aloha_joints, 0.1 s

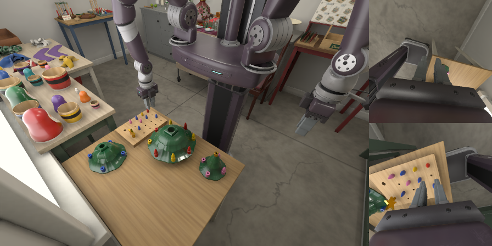R joints 10 33 54 106 -3 -13 -92, 280 -226 870, 1 1 -100, -100 10 0, 22. L joints 64 8 28 127 1 17 -149, 171 416 1051, 0 -1 -100, 99 11 0, 22. Torso joints 836. Base. Camera 695 363 1429, -55 -46 -70, -65 76 1
[1.121, 0.144, 0.487, 2.221, 0.012, 0.301, -2.596, 0.23, 0.183, 0.582, 0.939, 1.843, -0.055, -0.227, -1.605, 0.23, 0.836, 0.000, 0.000, 0.000]

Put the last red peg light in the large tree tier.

[1.121, 0.145, 0.487, 2.221, 0.008, 0.300, -2.592, 0.23, 0.309, 0.632, 0.945, 1.789, -0.006, -0.233, -1.793, 0.23, 0.836, 0.000, 0.000, 0.000]
